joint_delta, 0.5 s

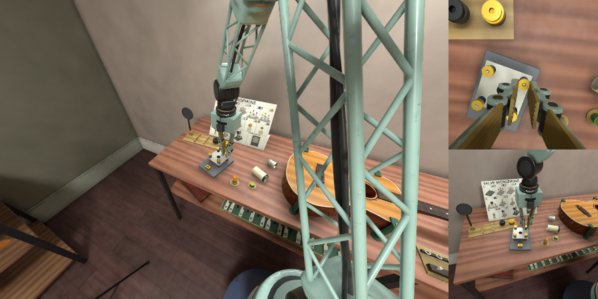R joints -13 28 117 -1 34 48, 663 145 93, 0 -1 -100, -57 -82 1, 18. Torso joints 17. Base. Head -5 42. Camera 63 203 653, 74 -6 -67, -8 -100 0

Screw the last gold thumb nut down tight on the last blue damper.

R500507491505505975482 B500500500
